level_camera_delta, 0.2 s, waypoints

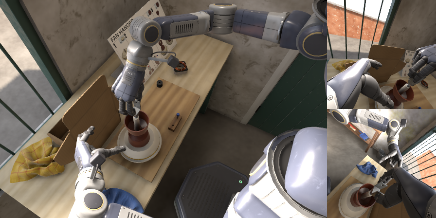R -77 583 378, 0 100 1, -47 1 -88, 27, tips 15 25 124, 24 67 125, 6 67 125, -10 42 56, -22 42 51. L -156 607 272, 40 58 71, 87 0 -49, 96, tips 15 12 123, 24 -105 124, 6 -106 126, -10 -40 66, -22 -39 60. Base. Camera 910, 3 84 54, 100 -3 0

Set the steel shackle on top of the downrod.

R500503500499501500486t503520494i498489497m499490496r500500500l500500500 L498500501500499499500t500499500i500500500m500500500r500500499l500500499 B500500500
